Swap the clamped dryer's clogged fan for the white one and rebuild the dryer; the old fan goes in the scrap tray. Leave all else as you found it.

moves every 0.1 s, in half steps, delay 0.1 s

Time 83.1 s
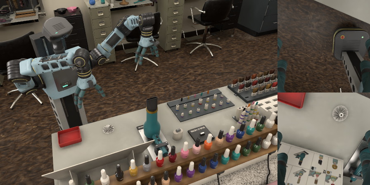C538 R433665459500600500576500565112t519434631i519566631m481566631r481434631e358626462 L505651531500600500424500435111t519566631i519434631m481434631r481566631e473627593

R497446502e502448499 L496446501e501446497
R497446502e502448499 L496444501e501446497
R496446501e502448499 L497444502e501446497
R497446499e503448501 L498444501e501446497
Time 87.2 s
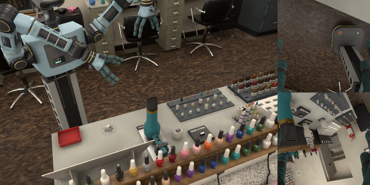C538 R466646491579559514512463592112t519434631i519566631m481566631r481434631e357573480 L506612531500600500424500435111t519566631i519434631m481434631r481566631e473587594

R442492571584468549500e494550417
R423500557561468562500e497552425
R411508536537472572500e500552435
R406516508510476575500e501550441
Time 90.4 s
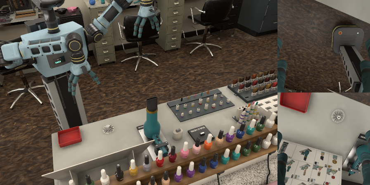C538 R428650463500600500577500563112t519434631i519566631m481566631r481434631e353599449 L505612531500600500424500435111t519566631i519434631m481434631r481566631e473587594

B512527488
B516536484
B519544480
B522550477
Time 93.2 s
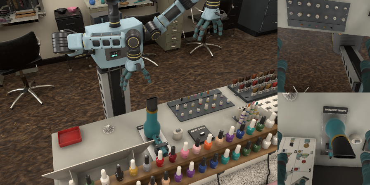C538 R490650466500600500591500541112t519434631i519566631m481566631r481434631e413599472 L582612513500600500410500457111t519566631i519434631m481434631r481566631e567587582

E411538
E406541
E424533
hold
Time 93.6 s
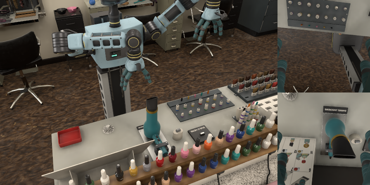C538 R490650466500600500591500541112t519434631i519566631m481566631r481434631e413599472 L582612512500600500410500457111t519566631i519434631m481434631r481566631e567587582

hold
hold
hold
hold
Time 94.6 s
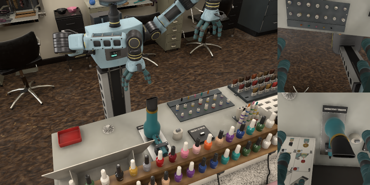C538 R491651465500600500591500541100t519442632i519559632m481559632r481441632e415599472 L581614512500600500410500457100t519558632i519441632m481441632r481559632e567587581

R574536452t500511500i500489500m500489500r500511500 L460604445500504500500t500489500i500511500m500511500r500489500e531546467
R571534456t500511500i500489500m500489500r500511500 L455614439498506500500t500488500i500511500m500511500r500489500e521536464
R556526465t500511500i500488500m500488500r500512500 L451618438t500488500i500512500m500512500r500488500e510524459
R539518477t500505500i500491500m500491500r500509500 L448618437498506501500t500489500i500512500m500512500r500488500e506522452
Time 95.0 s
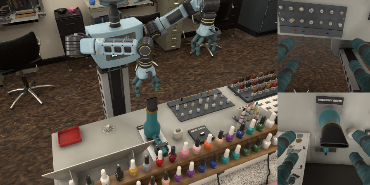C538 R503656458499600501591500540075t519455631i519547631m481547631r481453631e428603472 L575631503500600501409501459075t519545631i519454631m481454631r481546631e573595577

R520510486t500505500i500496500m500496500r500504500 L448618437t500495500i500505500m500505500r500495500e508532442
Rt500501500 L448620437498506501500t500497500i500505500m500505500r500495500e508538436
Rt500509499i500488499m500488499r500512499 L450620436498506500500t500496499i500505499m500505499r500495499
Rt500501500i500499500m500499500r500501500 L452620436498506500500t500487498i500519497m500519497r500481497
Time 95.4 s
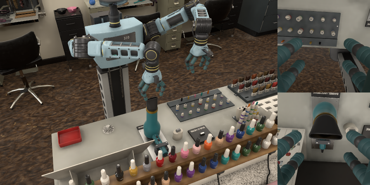C538 R508659454500600501591500540061t519462631i519539631m481539631r481461631e434606473 L567651492500600501408500462056t519535631i519463631m481463631r481537631e574599568

Rt500509499i500485498m500485498r500515498 L455610441t500495499i500508499m500508499r500492499
Rt500497500i500503500m500503500r500497500 L459598449498504501500t500503501i500498501m500498501r500502501
L467576461498504501500i500492501m500492501r500508501
L476554471
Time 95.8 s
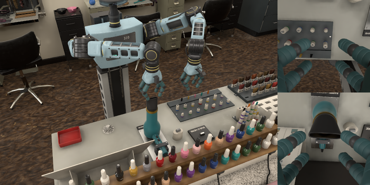C538 R509659454500600500591500540048t519467631i519531631m481531631r481469631e434606473 L559672481500600501406500465043t519531631i519471631m481471631r481529631e572606554

Ri500504500m500504500r500496500 L485530484498502500500t500502500
hold
hold
hold
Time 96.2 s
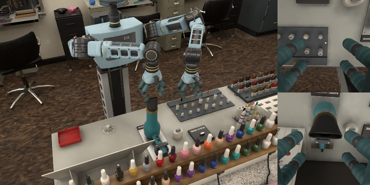C538 R508659454500600500591500540057t519464631i519537631m481537631r481463631e434606473 L557677478500600500406500466051t519534631i519466631m481466631r481534631e571607552

hold
hold
L495498503
hold
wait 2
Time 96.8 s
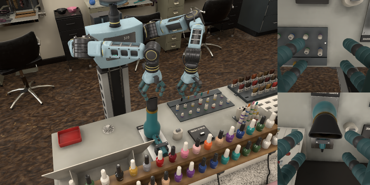C538 R508659454500600500591500540057t519464631i519537631m481537631r481463631e434606473 L557677478500600500406500466051t519534631i519466631m481466631r481534631e571607552

hold
R499506506500506500500 L498498501
R498518510498510500500
R497542512498512500500
R497564512500510500500
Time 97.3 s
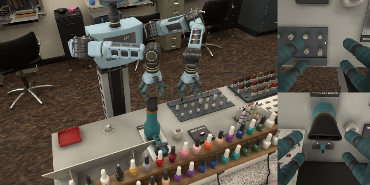C538 R509660455500600500593500537057t519464631i519537631m481537631r481463631e434606473 L557677478500600500406500466051t519534631i519466631m481466631r481534631e571607552

R498584508
R497592503
R497590503
R498582501
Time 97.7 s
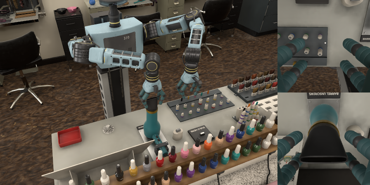C538 R509676456499600500594500534057t519463631i519537631m481537631r481463631e434612471 L557677478500600500406500466051t519534631i519466631m481466631r481534631e571607552

R497564503
R497546503t500506500i500494500m500494500r500506500
R498526501t500512500i500488500m500488500r500512500
R498514501t500512500i500488500m500488500r500512500
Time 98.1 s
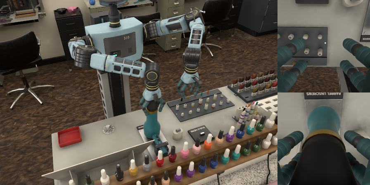C538 R509686456499600501594500534048t519469631i519533631m481533631r481467631e434616470 L557677478500600500406500466051t519534631i519466631m481466631r481534631e571607552

Rt500511500i500488500m500488500r500512500
Rt500507498i500489497m500489497r500511497
Rt500518494i500471489m500471489r500529489
R498500501500498500500t500529487i500457477m500456477r500543477
R498500501498484500500t500529487i500457476m500456476r500543476
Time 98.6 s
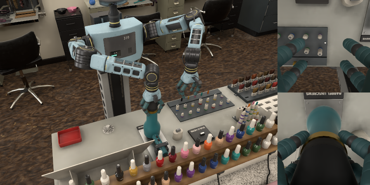C538 R509686456500600500594500534037t519474630i519527631m481527631r481473631e434617470 L557677478500600500406500466051t519534631i519466631m481466631r481534631e571607552

R498498501499466498500
R498498501500432498500t499524490i500461480m500461480r500539480
R498498501500400500500t498527488i500457476m500458476r500542476
R498498501500376500500
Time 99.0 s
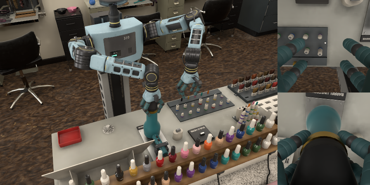C538 R509686456500600500584499555035t520475630i519526631m481526631r481474631e434618469 L557677478500600500406500466051t519534631i519466631m481466631r481534631e571607552

R498498501500368500500
R498498501500364500500t499525490i500460479m500460479r500539480
R498498501498366500500t499526489i500459478m500459478r500540479
R498498501498366500500t499527488i500457476m500457476r500542477
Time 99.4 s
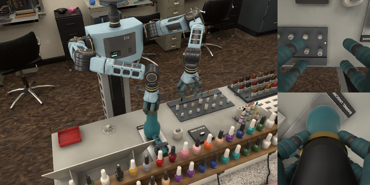C538 R509686456500600501523499597035t519475630i519526631m481526631r481474631e433620469 L557677478500600500406500466051t519534631i519466631m481466631r481534631e571607552

R498498501498366500500
R498498501500366500500
R498498501500368500500
R498498501500368500500
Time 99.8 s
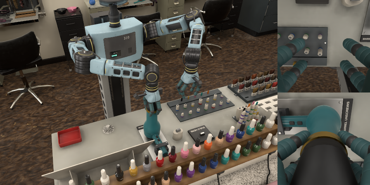C538 R509686456500600500456500590035t520475630i519526631m481526631r481474631e433621468 L557677478500600500406500466051t519534631i519466631m481466631r481534631e571607552

R498498501498368500500
R498498501498366500500
R498498501500366498500e500504500
R498498501500366498500
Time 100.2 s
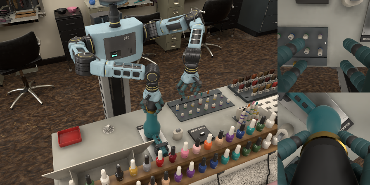C538 R509686456500600500403500525035t520475630i519526631m481526631r481474631e433623468 L557677478500600500406500466051t519534631i519466631m481466631r481534631e571607552

R498498501500368500500
R498498501500368500500
R498498501500368500500
R498498501500366498500
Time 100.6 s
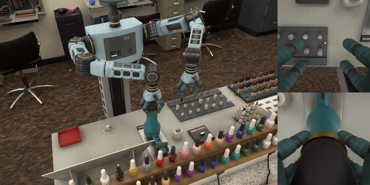C538 R509686456499600500409500459035t520475630i519526631m481526631r481474631e433624468 L557677478500600500406500466051t519534631i519466631m481466631r481534631e571607552

R498498501500366498500
R498498501500366498500
R498498501500368500500
R498498501500368500500
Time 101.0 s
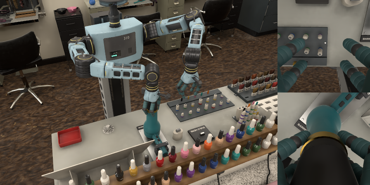C538 R509686456500600500473500404035t520475630i519526631m481526631r481474631e433626468 L557677478500600500406500466051t519534631i519466631m481466631r481534631e571607552

R498498501500370500500
R498498501500380500500
R498498501500396500500
R498498501500432500500
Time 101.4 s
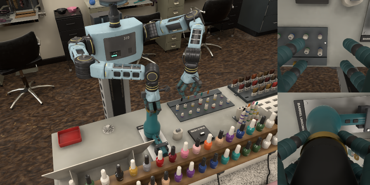C538 R509685456500600500545500411035t520475630i519526631m481526631r481474631e433627467 L557677478500600500406500466051t519534631i519466631m481466631r481534631e571607552

R498498501502464500500
Rt499525490i501460479m501460479r501539480
Rt499519494i501467485m501467485r501533486
R498498501500500500500t499523492i501463482m501463482r501537483
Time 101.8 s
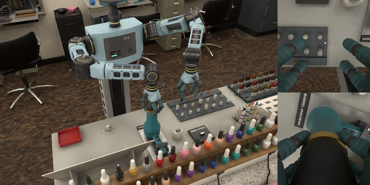C538 R509685456500600500564500423035t520475630i519526631m481526631r481474631e433627467 L557677478500600500406500466051t519534631i519466631m481466631r481534631e571607552

Rt499526490i501459478m501459478r501540479
Rt499514496i501477492m501477492r501523492
Rt500500499i500501500m500501500r500500499
R498486501500506500500t500498500i500502500m500502500r500498500
R498468501500516500500t500496500i500504500m500504500r500496500
R498462501500540500500t500491501i500509500m500508500r500491500
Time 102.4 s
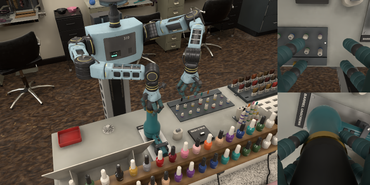C538 R509685456500600500563500422041t520472630i519529631m481529631r481471631e433627467 L557677478500600500406500466051t519534631i519466631m481466631r481534631e571607552

R498470501500568500500t499490501i500509500m500509500r500491500e505482503
R498486501500596500500r500492500e505486503
R498496501500616500500t499497500i500503500m500503500r500497500e503488503
R498500501500626500500t500501500
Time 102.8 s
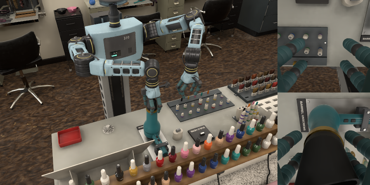C538 R509680456500600500526500404059t519462631i519537631m481537631r481462631e433624468 L557677478500600500406500466051t519534631i519466631m481466631r481534631e571607552

R498498501500632500500t500501500i500499500r500501500
R498498501500634500500
R498498501500634500500
R497500503500634500500
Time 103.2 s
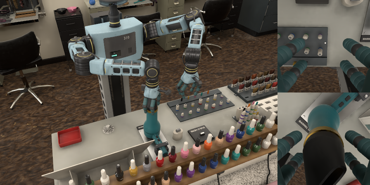C538 R509680456500600500444500417058t519463631i519537631m481538631r481462631e433622468 L557677478500600500406500466051t519534631i519466631m481466631r481534631e571607552

R497500503498634500500
R498500501498634500500
R498498501500634500500
R498498501500634500500
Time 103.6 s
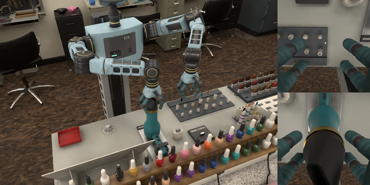C538 R509680456500600500402500481058t519463631i519537631m481538631r481462631e433621468 L557677478500600500406500466051t519534631i519466631m481466631r481534631e571607552

R498498501500634500500e505486505
R498498501500634500500
R498498501500634500500
R498498501500636500500
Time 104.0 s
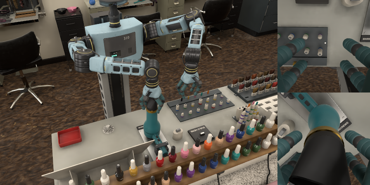C538 R509680456500600500417500556058t519463631i519537631m481538631r481462631e433619469 L557677478500600500406500466051t519534631i519466631m481466631r481534631e571607552

R496500501500636500500
R498500501500634500500
R498498501500634500500
R498498501500634500500
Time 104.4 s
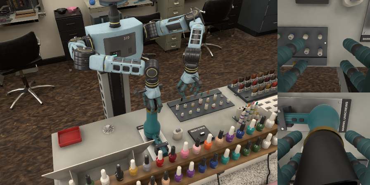C538 R509680456500600500481500598058t519463631i519537631m481538631r481462631e433617469 L557677478500600500406500466051t519534631i519466631m481466631r481534631e571607552

R498498501500634500500
R498498501500628500500
R498498501500616500500
R498508501500594500500
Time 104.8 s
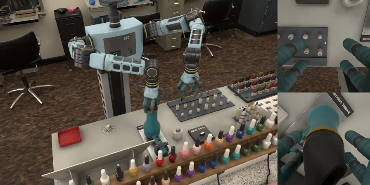C538 R509680456500600500553500585058t519463631i519537631m481538631r481462631e434615470 L557677478500600500406500466051t519534631i519466631m481466631r481534631e571607552

R498526501500568500500
R496534501500542500500t500512500i500488500m500488500r500512500
R498528501
Rt500512500i500488500m500488500r500512500
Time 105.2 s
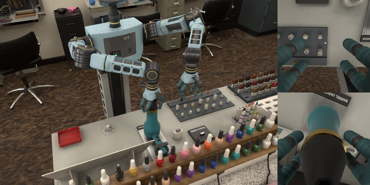C538 R509684456500600500576500565048t519468631i519533631m481533631r481467631e434616470 L557677478500600500406500466051t519534631i519466631m481466631r481534631e571607552

Rt500501500i500499500m500499500r500501500
R498502501500492498500t500511497i500482495m500483496r500516496
R498502501500476500500t500523491i500465485m500466486r500534486
R498500501500448500500t500531486i500455475m500456476r500544476e502502500
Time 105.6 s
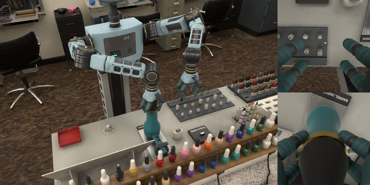C538 R509685456500600500575500567037t519474630i519527631m481527631r481473631e434617470 L557677478500600500406500466051t519534631i519466631m481466631r481534631e571607552

R498500501500412500500t499529487i500457476r500543477
R498498501500386500500t499523492i500464483m500465484r500535484
R498498501500372500500t499520493i500466485m500468486r500532486
R498498501500368500500t499523491i500462482m500464483r500536483
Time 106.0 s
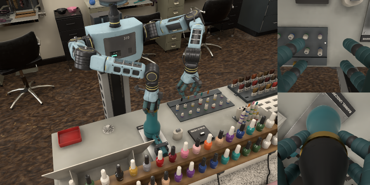C538 R509685456500600500535500594036t520475630i519526631m481526631r481474630e434617470 L557677478500600500406500466051t519534631i519466631m481466631r481534631e571607552

R498498501500366500500t499526489i500459478m500460479r500540479
R498498501500366500500t499528488i500457476m500458477r500542477
R498498501498366500500
R498498501498366500500
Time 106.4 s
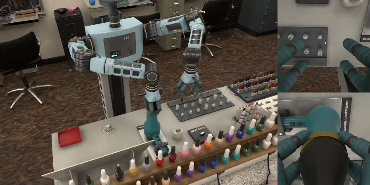C538 R509685456500600500451499587035t520475630i519526631m481526631r481474630e434620469 L557677478500600500406500466051t519534631i519466631m481466631r481534631e571607552

R498498501499366498500
R498498501500366500500
R498498501500366500500
R498498501500366500500
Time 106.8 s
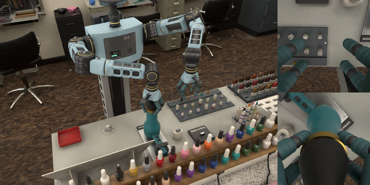C538 R509685456500600500407500536035t520475630i519526631m481526631r481474630e433622468 L557677478500600500406500466051t519534631i519466631m481466631r481534631e571607552

R498498501500366498500e498504500
R498498501500366498500
R498498501498364500500
R498498501498364500500
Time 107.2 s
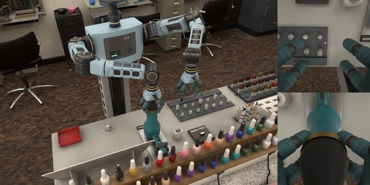C538 R509685456500600500413500451035t520475630i519526631m481526631r481474630e433623468 L557677478500600500406500466051t519534631i519466631m481466631r481534631e571607552

R498498501500366500500
R498498501500366498500
R498498501500366498500
R498498501500366498500
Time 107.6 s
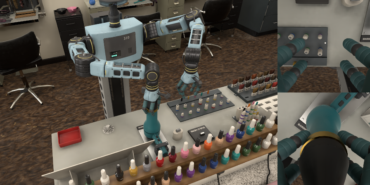C538 R509685456500600500463500407035t520475630i519526631m481526631r481474630e433624468 L557677478500600500406500466051t519534631i519466631m481466631r481534631e571607552

R498498501500366500500
R498498501500372500500
R498498501500386500500
R498498501500414500500
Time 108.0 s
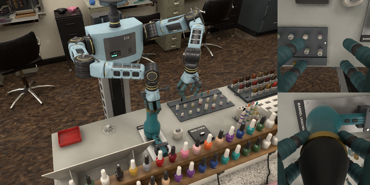C538 R509685456500600500538500407035t520475630i519526631m481526631r481474630e432625467 L557677478500600500406500466051t519534631i519466631m481466631r481534631e571607552

R498498501500448500500
Rt498525490i501460479m501461480r501539480
Rt498519494i501468486m501469487r501531487
Rt498520493i501466485m501468485r501532486
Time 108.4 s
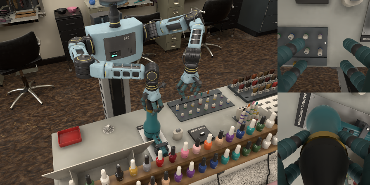C538 R509685456500600500564500423036t519474630i519526631m481526631r481474630e432626467 L557677478500600500406500466051t519534631i519466631m481466631r481534631e571607552

Rt499523491i501462482m501463482r501536483
Rt499519494i501469487m501469487r501530488
R498498501t500507498i500489497m500489497r500511497
R498494501500502500500t500499500i500501500m500501500r500499500
R498478501500512500500t500497500i500503500m500503500r500497500
R498464501500526500500t500495500i500505500m500505500r500495500
R498464501500554500500t499491500i500509500m500509500r500491500
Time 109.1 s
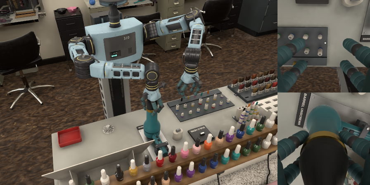C538 R509684456500600500563500422041t519472630i519529631m481529631r481471631e432626467 L557677478500600500406500466051t519534631i519466631m481466631r481534631e571607552

R498476501500582500500t499491501i500509500m500509500r500492500e501482504
R498492501500606500500t499494501i500506500m500506500e505488503
R498498501500622500500t500498500i500502500m500502500r500498500e503490503
R498500501500630500500t500501500
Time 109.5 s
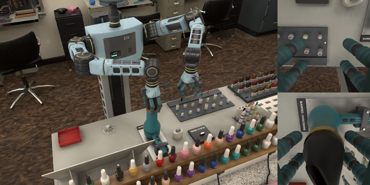C538 R509680456500600500518500402060t518462631i519538631m481538631r481462631e433622468 L557677478500600500406500466051t519534631i519466631m481466631r481534631e571607552

R498500501500634500500
R498498501500634500500
R497498503500634498500
R498498501500634500500
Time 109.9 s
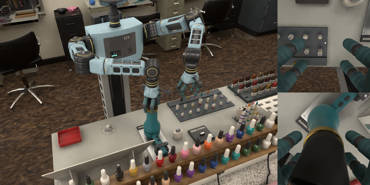C538 R509680456500600500444500417059t519463631i519538631m481538631r481462631e433621468 L557677478500600500406500466051t519534631i519466631m481466631r481534631e571607552

R498498501500634500500
R498498501500634500500e505490503
R498500501500634500500
R497500503500634500500
